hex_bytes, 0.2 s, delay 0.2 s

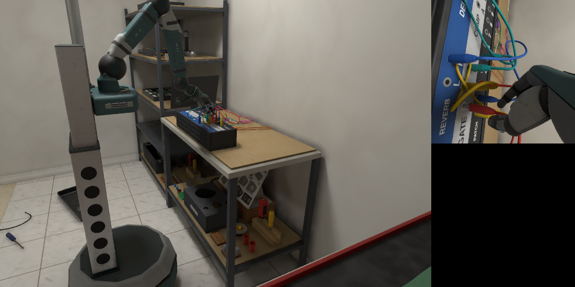R -17 376 1482, 60 77 -22, 37 -1 93, 8, tips 15 31 125, 15 63 125, 7 44 74. Base. Camera 1339, 0 35 94, 100 0 0

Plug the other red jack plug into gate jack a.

7F78077FD8077FB818F107FF8268008087E4800800800800800800800
